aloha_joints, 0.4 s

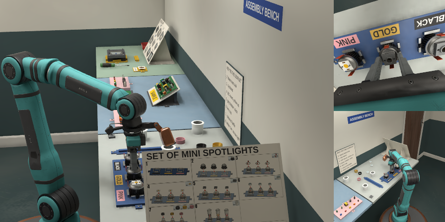R joints 44 -18 121 0 77 -40, 351 -279 71, 0 0 -100, 7 100 0, 40. Base. Camera 118 -1952 858, 20 92 -33, 98 -21 -1
[0.765, -0.322, 2.109, -0.001, 1.351, -0.691, 0.36, 0.000, 0.000, 0.000]

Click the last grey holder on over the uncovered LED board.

[0.763, -0.326, 2.093, -0.001, 1.371, -0.688, 0.36, 0.000, 0.000, 0.000]
